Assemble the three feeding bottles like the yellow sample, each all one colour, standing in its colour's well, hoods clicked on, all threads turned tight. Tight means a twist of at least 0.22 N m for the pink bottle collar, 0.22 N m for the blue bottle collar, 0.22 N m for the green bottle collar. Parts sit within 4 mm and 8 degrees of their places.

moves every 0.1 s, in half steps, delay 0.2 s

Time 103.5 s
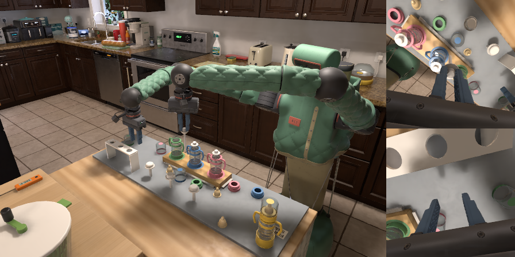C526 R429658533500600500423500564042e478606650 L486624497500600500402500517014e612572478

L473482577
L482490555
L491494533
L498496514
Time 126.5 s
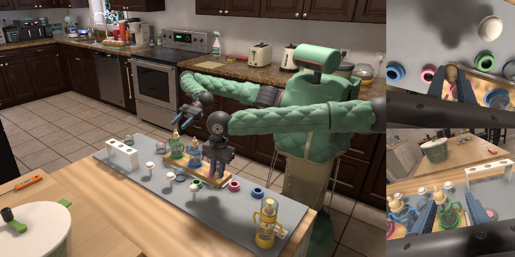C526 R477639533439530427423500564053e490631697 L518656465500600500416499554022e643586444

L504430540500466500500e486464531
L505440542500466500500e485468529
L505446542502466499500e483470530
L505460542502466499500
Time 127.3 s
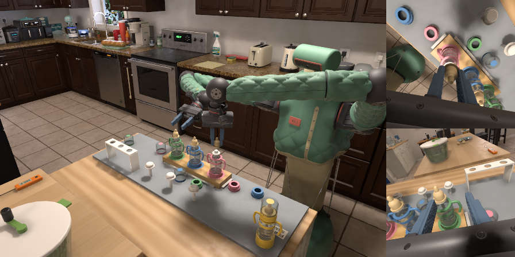C526 R477639533439530427423500564053e490631697 L518634482500600500400500508022e643568456

L503510507500494500500
L504506503500498500500
L504502503
hold
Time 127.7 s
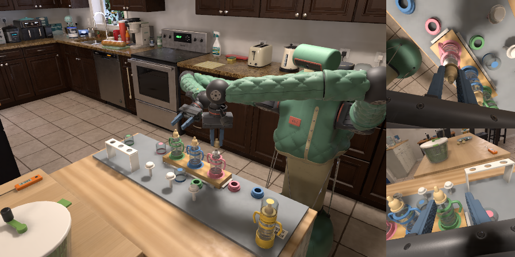C526 R477639533439530427423500564053e490631697 L518637485500600501400500500022e642567457

L503498501
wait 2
L504502500
L505508502
L504516503
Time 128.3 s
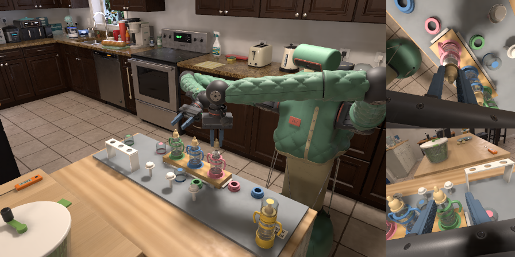C526 R477639533439530427423500564053e490631697 L518637485500600501400500500022e642568457

L504520503
L503520501e482514500
L503518501e483512502
L503512501
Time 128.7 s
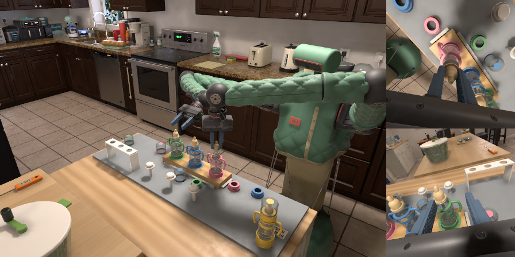C526 R477639533439530427423500564053e490631697 L518641486500600500400500501022e641569456

L504506500
hold
hold
L503498501
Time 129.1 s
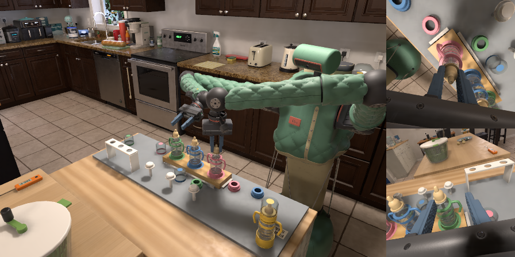C526 R477639533439530427423500564053e490631697 L518644486500600500400500500022e641570456

hold
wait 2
L503496501500500500515
hold
hold
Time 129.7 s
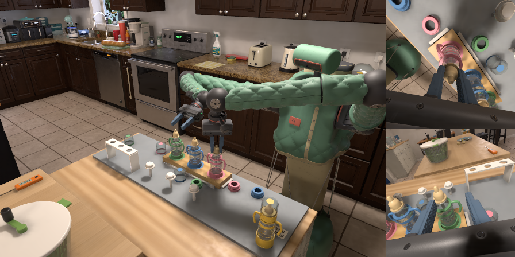C526 R477639533439530427423500564053e490631697 L518644485500600501400500500022e641570456

hold
hold
hold
L504488500
L504474500500498500500
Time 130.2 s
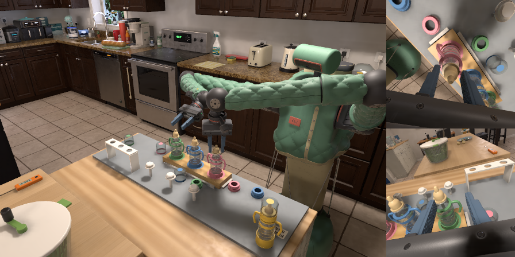C526 R477639533439530427423500564053e490631697 L518644486500600501400500500037e641570456

L505454497501496502500
L511434495503492501500
L517432490504484500500e506484508
L520446486507476501500e511486504
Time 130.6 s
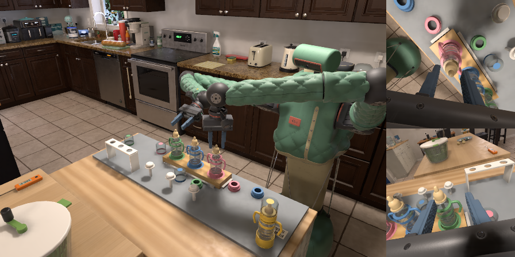C526 R477639533439530427423500564053e490631697 L518638485499600501400499498037e642568456

L523474482510470502526
L525504479512466501500
L527526478510464502500
L528540480510464502500
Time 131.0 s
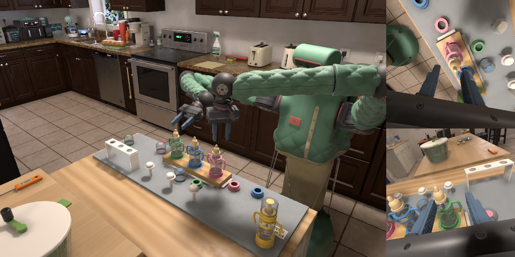C526 R477639533439529427423500564053e490631697 L522629482498600507402499480039e648564456

L528544480511464504500e522518476
L526546481510464506500
L525548479510464506500
L527554478510464506500
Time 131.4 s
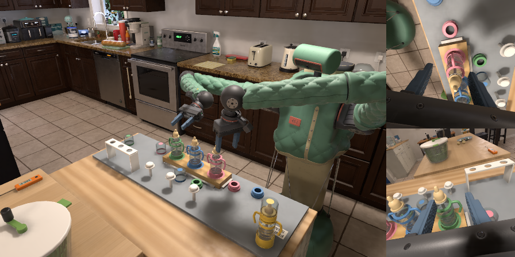C526 R477639533439530427423500564053e490631697 L528638477493599513411500454063e655566451

L525560479510466506500
L525570477507468505500e516524479
L520572482505474506500e506522484
L514566489504480505500
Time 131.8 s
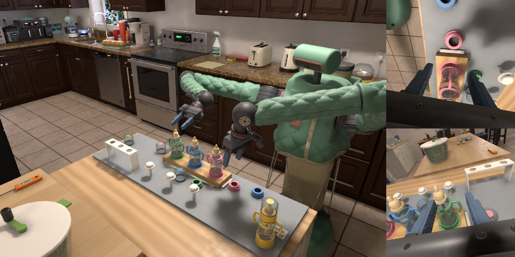C526 R477639533439530427423500564053e490631697 L533651473485597517426500433063e663570445

L511550495504486503500
L507534497
L504516498
hold
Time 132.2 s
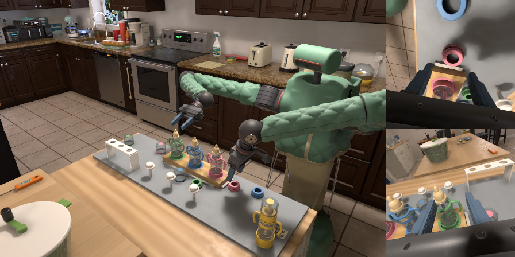C526 R477639533439530427423500564053e490631697 L535664471480596517436500423063e666573442

L503498501
hold
hold
L504510498
L504526498
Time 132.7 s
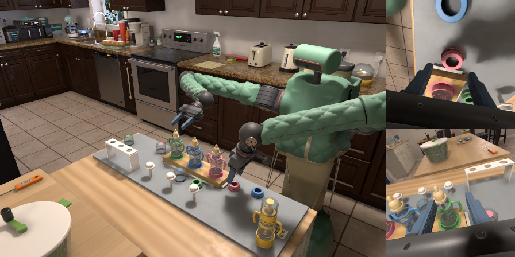C526 R477639533439530427423500564053e490631697 L535666470480596517436500424063e666574441

L502536499
L503536501e476518496
L503530501
L504522503
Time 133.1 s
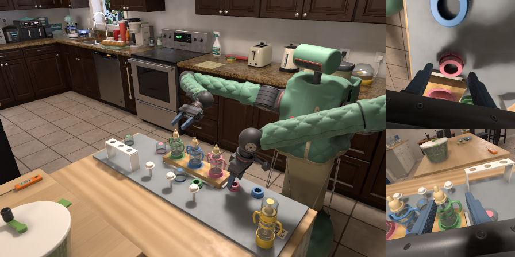C526 R477639533439530427423500564053e490631697 L535672470480596517436500424063e665576440

hold
hold
L502496499
L502498499500500500478
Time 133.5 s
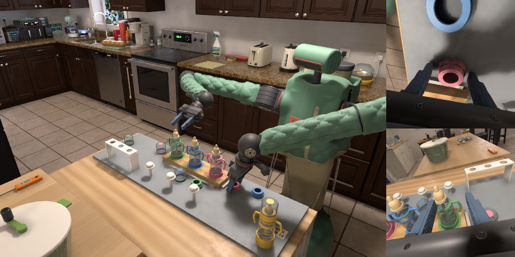C526 R477639533439530427423500564053e490631697 L535677470480596517436500424063e663578440

hold
hold
hold
L503488501
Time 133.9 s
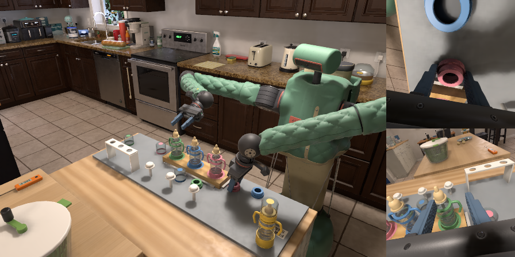C526 R477639533439530427423500564053e490631697 L535677470480596517436501424047e663578440

L503476501
L504454500
L504434500
L503414501e506476513
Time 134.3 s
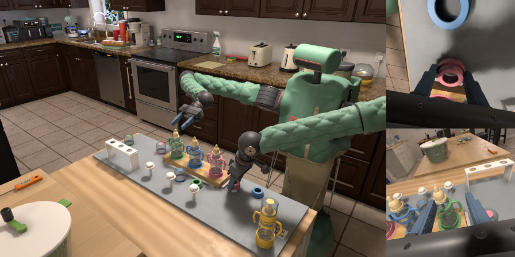C526 R477639533439530427423500564053e490631697 L535674470480596517436501424047e663577440

L501398502e504470518
L496390506e501470520
L490392511e493472521
L480398518e479474526
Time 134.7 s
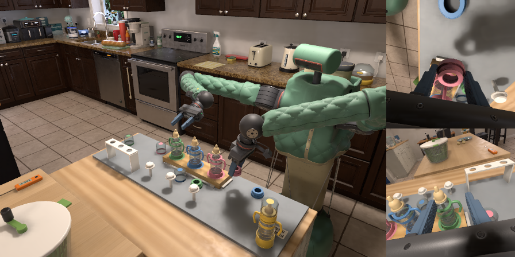C526 R477639533439530427423500564053e490631697 L535655470480596517436500424047e667571443

L470406530e466476530
L457422540
L448442549
L450472548
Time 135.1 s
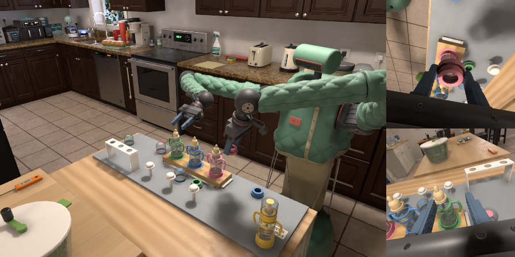C526 R477639533439530427423500564053e490631697 L529635475480596517436501424047e666563449

L461498539
L477512522
L490514511e470508508
L498510505
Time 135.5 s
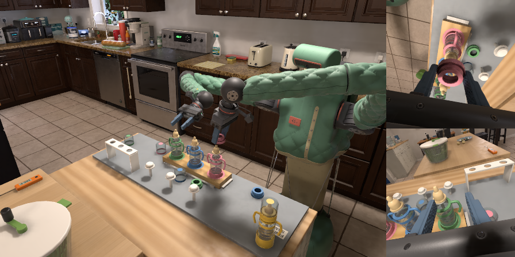C526 R476639533439530427423500564053e490631697 L519631484481597517435501424047e656561454

L502506504
hold
hold
hold
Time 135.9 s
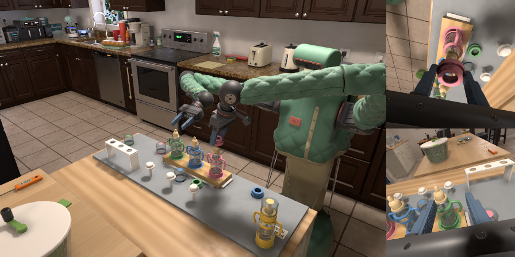C526 R477639533439530427423500564053e490631697 L518633485480596517436501424047e653561455

hold
R514498491
R526500481
R545506465e478464449
R559510452e471452430
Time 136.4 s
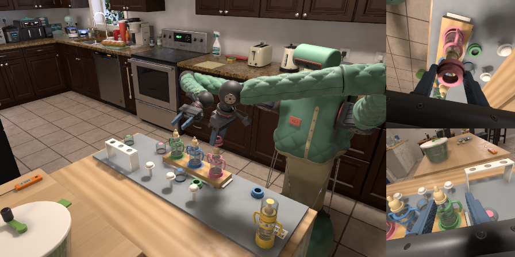C526 R477639532439530427423500564053e489631696 L518633485480596517436501424047e653561455

R572510441e466448410
R578512436e465448395
R580514435e467450385
R584514435e471452376
